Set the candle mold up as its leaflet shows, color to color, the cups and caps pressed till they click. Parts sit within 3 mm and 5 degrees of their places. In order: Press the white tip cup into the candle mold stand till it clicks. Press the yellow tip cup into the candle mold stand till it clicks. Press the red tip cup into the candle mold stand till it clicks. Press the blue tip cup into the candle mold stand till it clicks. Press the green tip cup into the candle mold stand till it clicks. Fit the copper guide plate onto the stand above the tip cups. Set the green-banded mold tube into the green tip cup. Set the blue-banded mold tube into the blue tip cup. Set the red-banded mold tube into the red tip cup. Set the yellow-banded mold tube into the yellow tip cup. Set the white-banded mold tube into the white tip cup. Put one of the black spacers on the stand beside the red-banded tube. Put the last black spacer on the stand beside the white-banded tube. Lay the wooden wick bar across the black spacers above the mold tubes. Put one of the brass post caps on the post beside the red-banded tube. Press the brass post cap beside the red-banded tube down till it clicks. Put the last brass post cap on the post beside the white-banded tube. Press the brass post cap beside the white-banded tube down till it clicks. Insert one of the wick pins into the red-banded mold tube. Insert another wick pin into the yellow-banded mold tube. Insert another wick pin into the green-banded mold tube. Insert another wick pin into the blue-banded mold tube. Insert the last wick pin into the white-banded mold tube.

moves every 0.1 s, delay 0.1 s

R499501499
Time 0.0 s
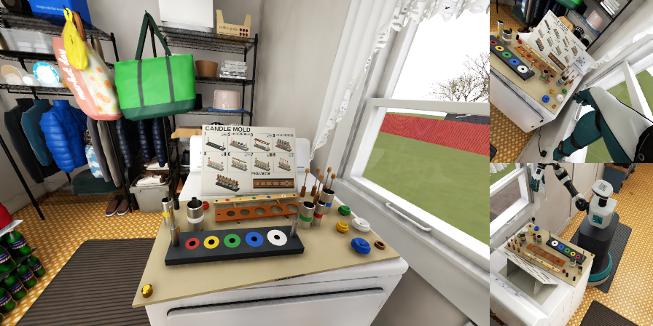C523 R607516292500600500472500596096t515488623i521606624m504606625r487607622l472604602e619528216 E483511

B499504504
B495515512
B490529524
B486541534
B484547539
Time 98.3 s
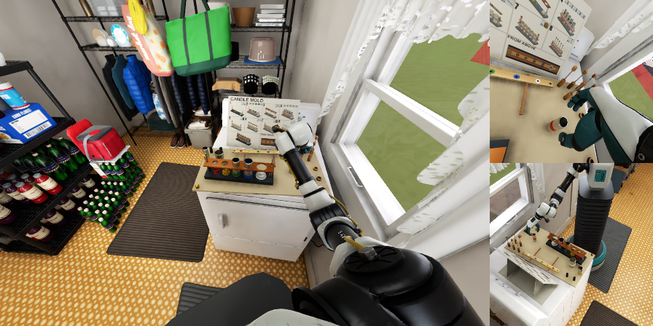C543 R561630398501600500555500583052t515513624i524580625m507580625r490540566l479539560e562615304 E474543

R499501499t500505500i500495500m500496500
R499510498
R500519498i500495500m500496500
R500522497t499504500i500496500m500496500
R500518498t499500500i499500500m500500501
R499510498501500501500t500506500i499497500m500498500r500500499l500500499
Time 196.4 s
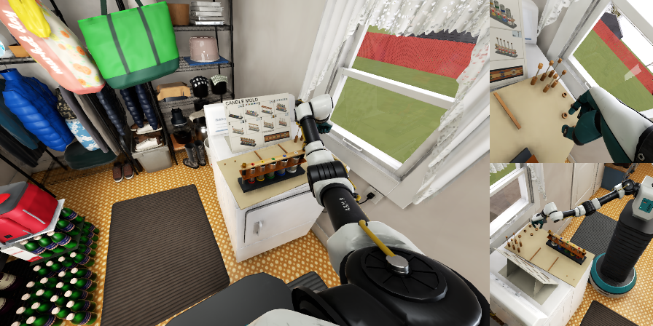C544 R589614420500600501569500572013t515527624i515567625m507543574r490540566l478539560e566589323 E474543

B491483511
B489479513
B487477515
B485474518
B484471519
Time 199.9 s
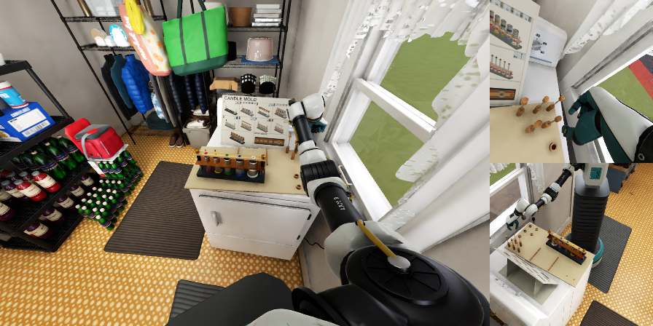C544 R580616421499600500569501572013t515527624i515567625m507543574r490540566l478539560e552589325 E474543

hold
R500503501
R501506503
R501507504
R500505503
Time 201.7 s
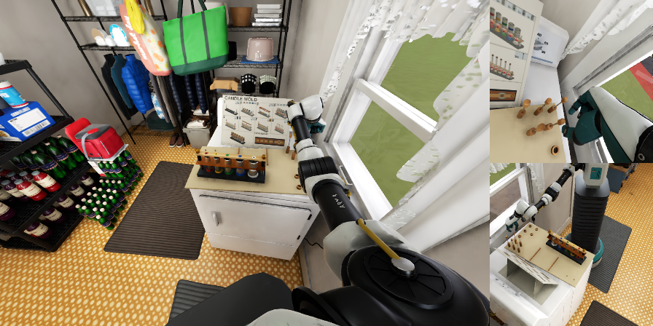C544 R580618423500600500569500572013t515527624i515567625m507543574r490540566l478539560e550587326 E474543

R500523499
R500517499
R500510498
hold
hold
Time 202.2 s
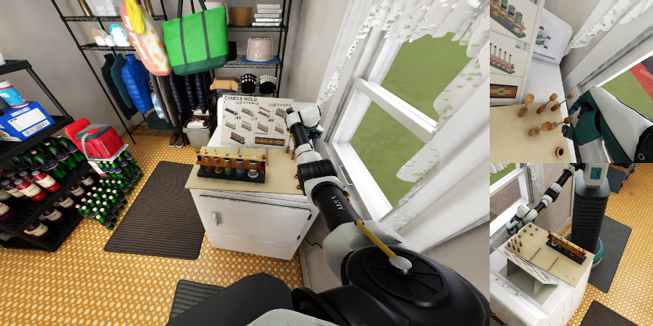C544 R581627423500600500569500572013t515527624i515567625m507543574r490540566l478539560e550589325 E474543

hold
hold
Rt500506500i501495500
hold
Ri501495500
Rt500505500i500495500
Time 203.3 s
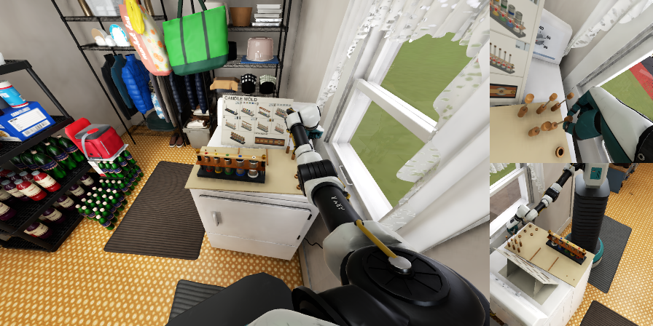C544 R581627423500600500569500572002t515534625i516559626m507544574r490540565l479539559e550590326 E474543

Rm500500497r500500497l501501497
R499497498t501514496i502487496m500500497r500500497
R499485498m500500497r500500497l501500498
R499469498m500500497r500500497l500500498
R499454498
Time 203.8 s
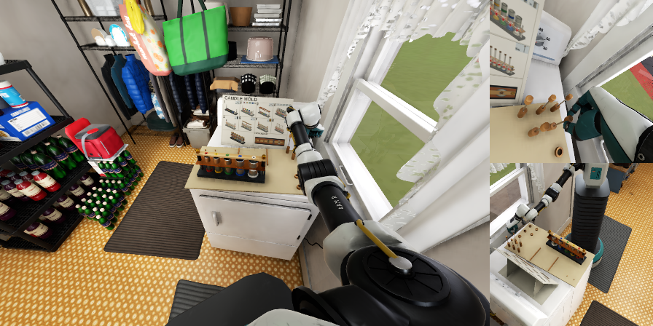C544 R580623423500600500569500572001t515535624i516559626m507544569r490540561l479540556e550589326 E474543

R498447497500499500500i502487495m500500497r500500497l500500498
R493443496500498500500
R487443494500496500500m500500497r500501497l500501498
R476449492500493500500
R466457491500489500500m500500497l500501498
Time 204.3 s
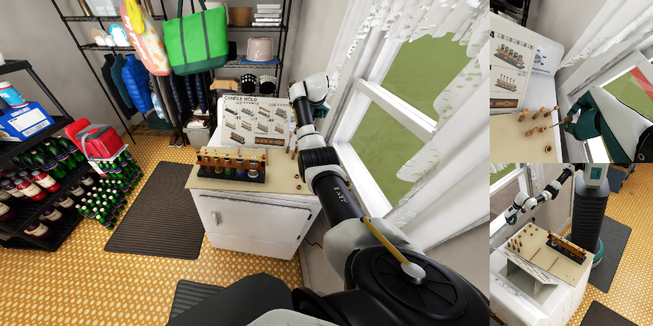C544 R577595422500600501566499575001t515535625i516559625m507544566r490540558l479540553e549580329 E474543

R455470489500486500500
R448481487499484500500m500501498r499501499l500501499
R444493487499482501500
R443498487500482501500
R443500487500482500500r500502500
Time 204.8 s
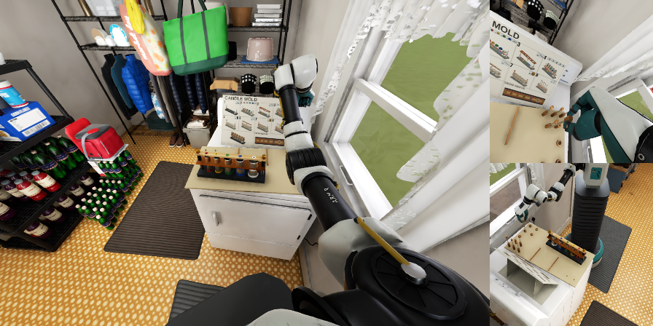C544 R553584417499600500544500590001t515535625i516559625m507545563r490541556l478542551e541582330 E474543

R443500487500482500500
R444500487499482501500
R443501486499482501500
R443500486500482500500
R443500487500482500500
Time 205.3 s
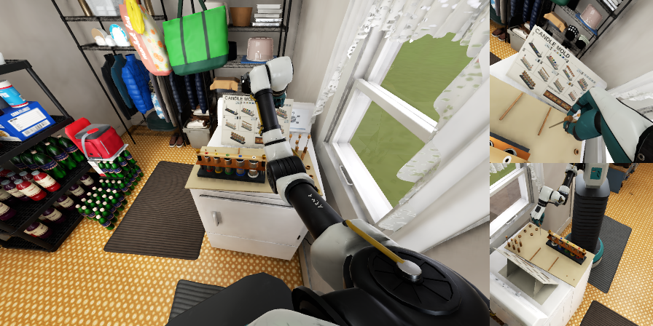C544 R521584411500600500510500599001t515535625i516559625m507545563r490543556l478542551e525588326 E474543

R443500487500482501500
R442499487500482501500
R444500487500482500500
R443500487500482500500
R444500487500482501500
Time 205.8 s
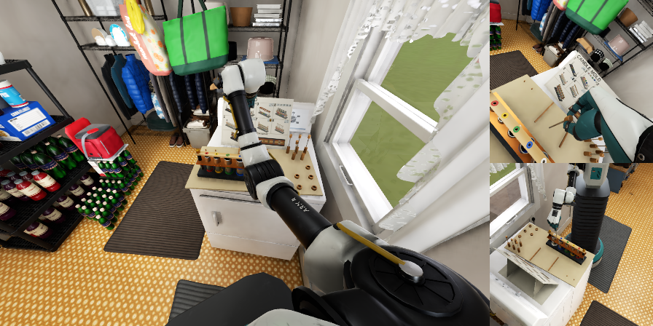C544 R494584405500600499481501598001t515535625i516559625m507545563r490543556l478542551e513588323 E474543

R443500487500482501500
R442501487500482501500
R443503487500483500500
R448505487500484500500
R454510489500485500500
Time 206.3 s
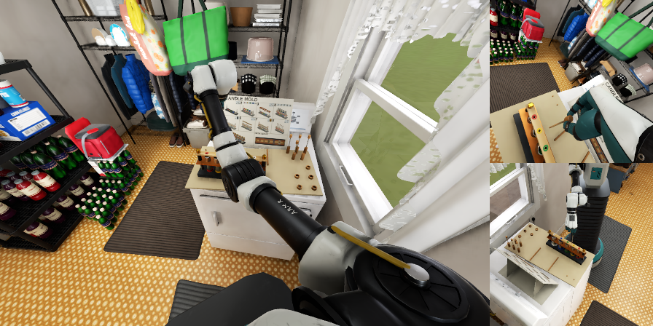C543 R465584399499600498451501587001t515535625i516559625m507545563r490543556l478542551e499583318 E474543

R470514492500490501500
R486516495
R497511498
hold
hold
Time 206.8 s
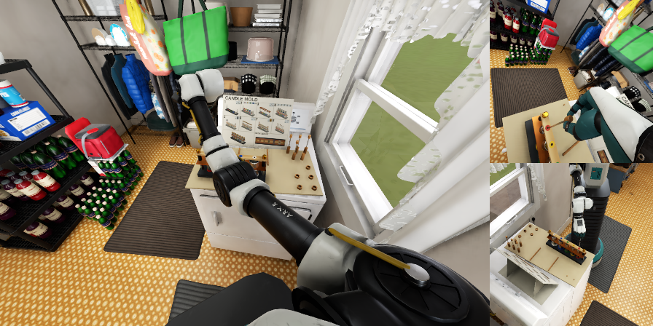C544 R455590397499600498441501581001t515535625i516559625m507545563r490543556l478542551e494583315 E474543

hold
R499506497501499500500
R499512497501499501500
R499517498
R500518499
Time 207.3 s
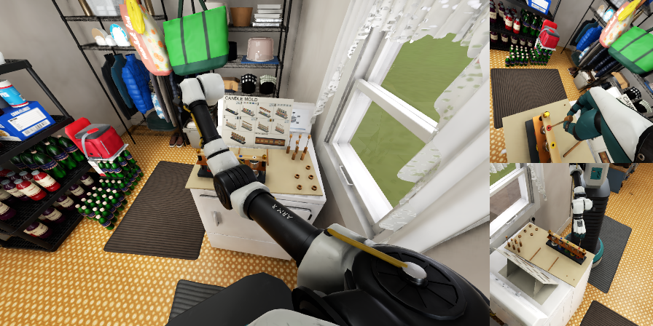C543 R455593397498600499441500581001t515535625i516559625m507545563r490543556l478542551e494585315 E474543

R500527498
R500535498
R500541498
R499540499
R500535499
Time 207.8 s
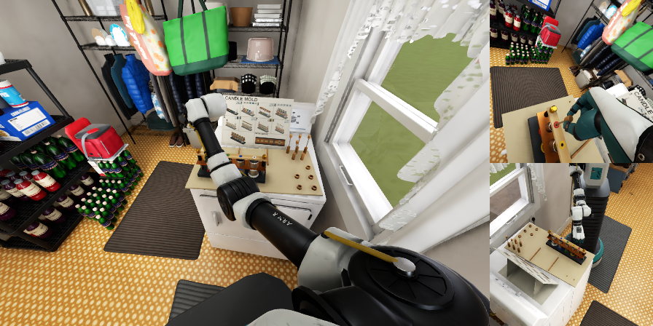C543 R455611397498600499441500581001t515535625i516559625m507545563r490543556l478542551e496595310 E474543

R500526499501500500500
R500519499
R499515498
R499509498
hold
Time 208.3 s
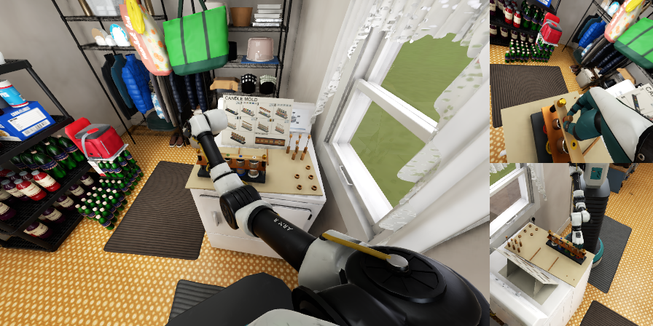C543 R455621397498600499441499581001t515535625i516559625m507545563r490543556l478542551e497599308 E474543

hold
Rt501510497i501490497
R500500499t500503499i500497499
Rt500499500i500501500
R500497499t500497500i500503500
R500485499t500495500i499505500
R503472499500501500500t500491500i499508500m500499505r500498503l501498502
R518466503500505500500t500494500i499505500m500499504r500499503l501497503
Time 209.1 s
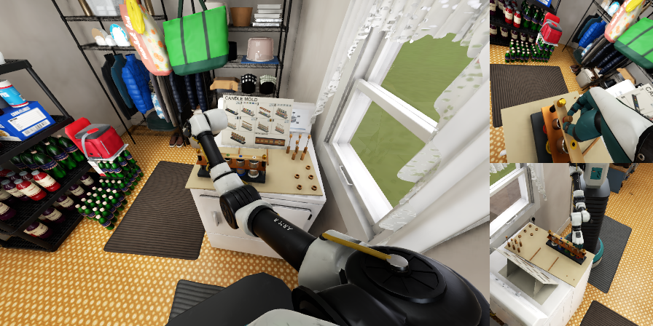C544 R455617397498600499441499581008t515531625i515563626m507545563r490543556l478542551e497597310 E474543

R536470507500510499500i500502500m499499508r500498507l500499504
R550480510500513499500m499500504r500500504l500499503
R554492511500514500500m500501504r500500504
R557501512500515500500m500500502r500500502l500500502
R556503512500515499500m500500502r500500502
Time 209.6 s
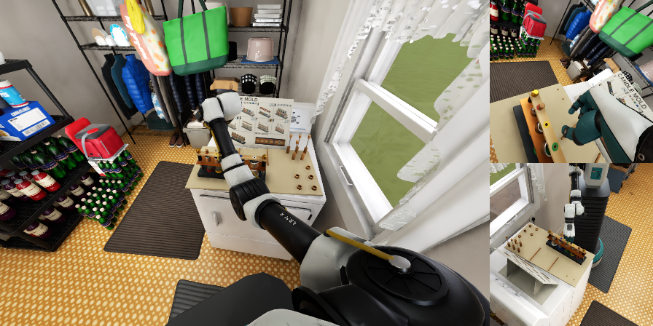C543 R476606402498600500458499591014t515526625i515567626m506544571r490541563l478539556e508599315 E474543

R556503512500515499500m500500502r500500502l501500502
R555503511500515499500m500500502l501500502
R556503511500515499500m500500502r500499501
R556503512500515499500l500500502
R557504512500515500500
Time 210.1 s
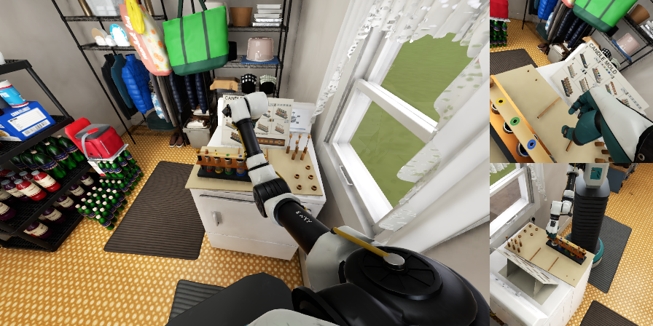C544 R503608408499600500481500598014t515526625i515567626m506543573r490541566l479539558e521602318 E474543

R557504512500515500500
R556503512500515499500
R555503511500515499500
R556503511500516499500
R556503512501515499500
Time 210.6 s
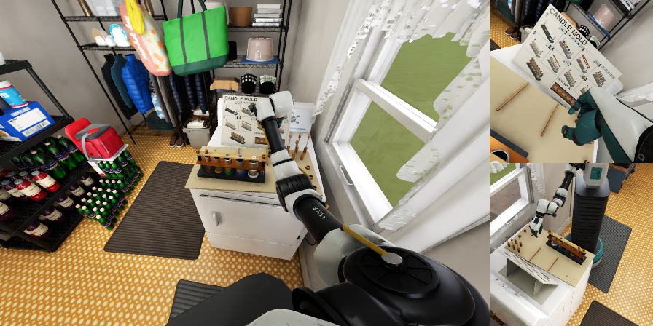C544 R532610415499600499508501600014t515526625i515567626m506543574r490540566l479539560e538600321 E474543

R556503512501515499500
R555505512500515499500
R551508510500514499500
R545512509501512499500
R530516505501508500500
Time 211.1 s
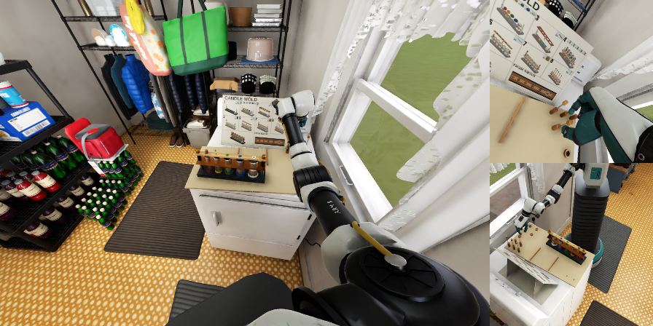C544 R560612422500600499534501594014t515526625i515567626m506543574r490540566l479539560e549593324 E474543

R513516501500504500500
R503511499
hold
hold
hold
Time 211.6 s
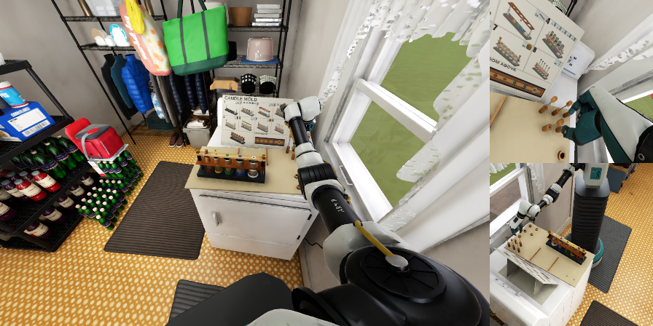C544 R569618424500600499541501591014t515526625i515567626m506543574r490540566l479539560e551592324 E474543

R498510498501500500500
R498520498
R498523498
R499516498501500500500
R499510498
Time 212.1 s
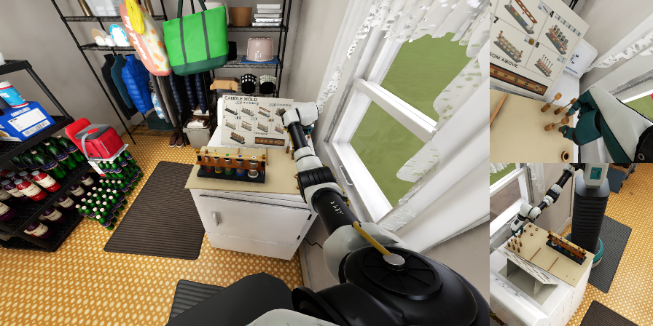C544 R568624424500600500541500591014t515526625i515567626m506543574r490540566l479539560e551594323 E474543

hold
hold
hold
Rt500506500i500494500
hold
Rt500506500i500493500
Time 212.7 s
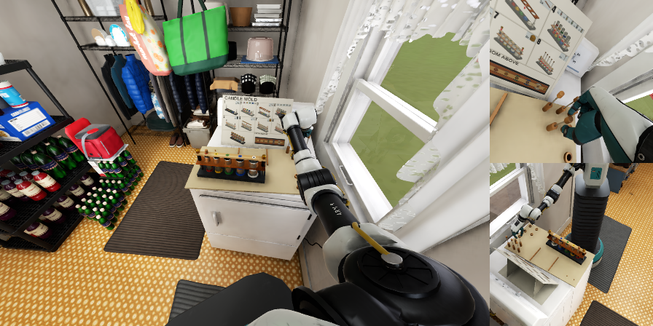C544 R568627424500600501541499591010t515529625i515565626m506543574r490540566l479539560e551596322 E474543

Rt500505500i501493500
Rt500505500i501493500
Rt500501499i501496499
Rt501506498i501494498l500500499
Rt501511496i502490496m500500497r500500497l501500497
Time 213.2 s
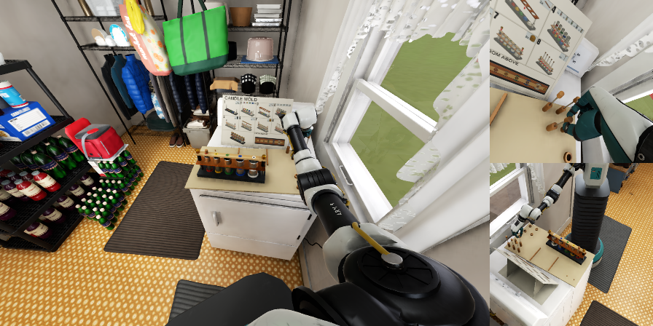C544 R568627424500600501541499591003t515532625i516558626m506544574r490540566l479539560e551596322 E474543

Rt502515495i502487495
Rm500500497r500500497
R499492498m500500497r500500497l501500497
R499478498m500500497
R499462498t501513496i502487495m500500497r500500497
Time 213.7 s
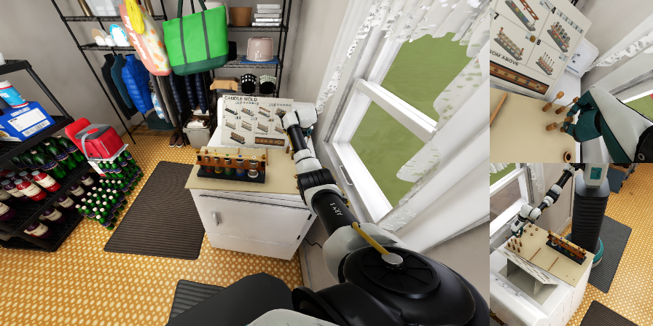C544 R568625424500600501541499591001t515534624i516558626m506544570r490540562l479539556e551595322 E474543

R498451497500499500500m500500497r500500497l500500498
R493446496500498500500
R485446494500496500500m500500497r500501497l500501498
R473453491500494500500
R462462488499491500500m500500497l500501499
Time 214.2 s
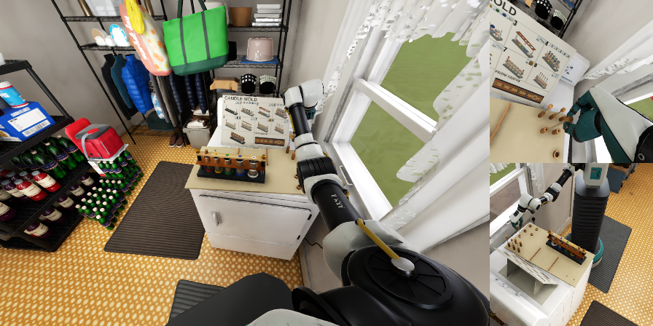C544 R564600423500600501537499593002t515534624i516557625m507544566r490540558l479540553e549587326 E474543

R454475485499489500500
R448484484500488500500t502513496m500501498r499501499l500501499
R446493483500487500500
R446495483500486501500
R446496483499486501500r500502499
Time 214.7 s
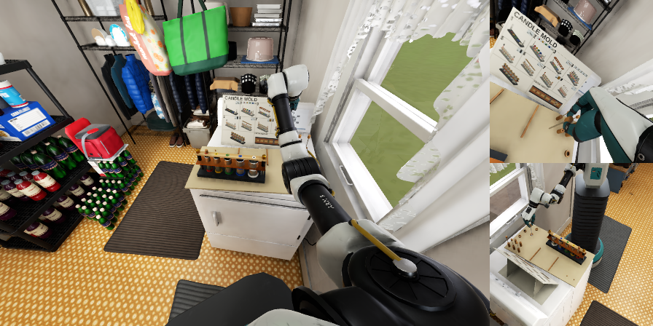C544 R539589416500600501518499598002t515534624i516557625m507545563r490542556l478541551e539589327 E474543

R446497483499487501500
R445496483500487500500
R445496483500487500500
R446496483500487501500
R445496483499486501500
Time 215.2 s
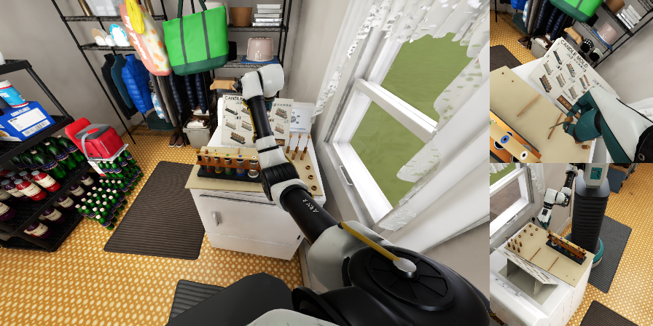C544 R512587408500600500494500600002t515534624i516557625m507545563r490543556l478541551e524592324 E474543

R446497484500486500500
R446496484500487500500
R446497483500487501500
R446498483500487501500
R448501484500487501500
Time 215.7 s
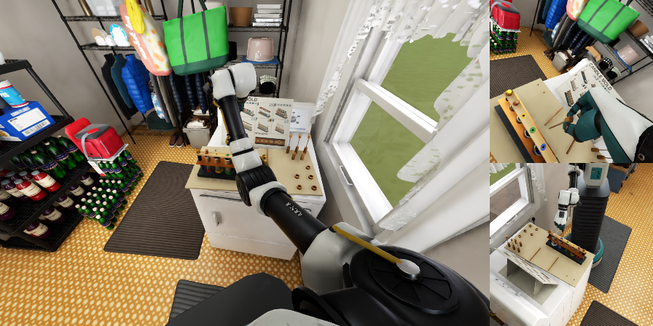C544 R484586400499600499470500595002t515534624i516557625m507545563r490543556l478541551e508590320 E474543

R452504485500488500500
R464509488500491500500
R480514493
R494514497
R499508498
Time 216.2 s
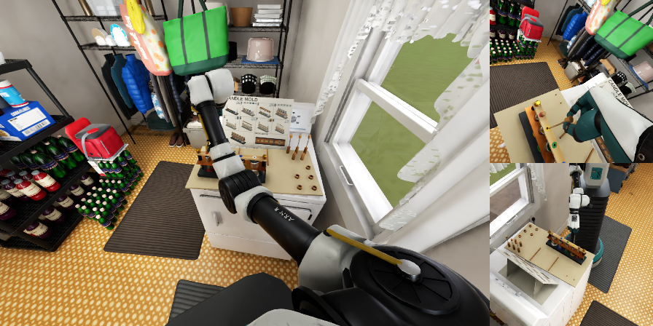C543 R467590395499600499456500590002t515534624i516557625m507545563r490543556l478541551e497589314 E474543

hold
hold
hold
hold
R500506500500499500500
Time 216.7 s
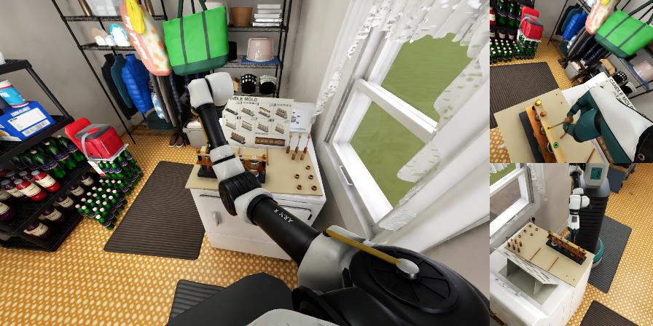C543 R466591395498600499456500590002t515534624i516557625m507545563r490543556l478541551e497591313 E474543

R500511501500499501500
R500516500
R499519499
R499528498
R499536498
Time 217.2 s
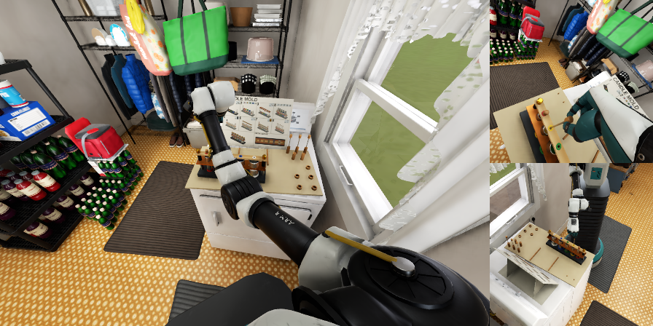C543 R466598396498600499456500590002t515534624i516557625m507545563r490543556l478541551e498594312 E474543

R500540498
R500539499501500500500
R500533499
R500525499
R499518498
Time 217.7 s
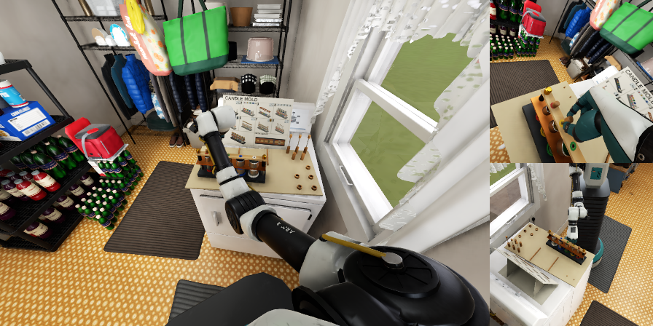C543 R466616396498600500456499590002t515534624i516557625m507545563r490543556l478541551e501603307 E474543

R499514498
R499508498
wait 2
Rt502510497i502490497
Rt500503499i500497499
R500500499t500499500i500501500
